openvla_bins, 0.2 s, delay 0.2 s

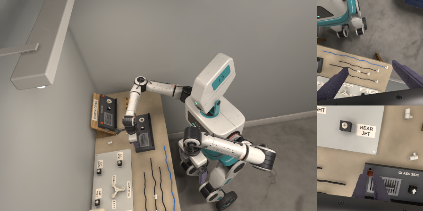R -145 259 1550, 10 65 75, -12 -74 66, 16. L 149 281 1050, 11 65 75, 51 61 -60, 128. Base. Camera 1384, -11 -65 -75

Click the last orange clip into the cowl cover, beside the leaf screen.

128 132 132 128 128 128 0 128 128 128 128 128 128 255 128 128 128
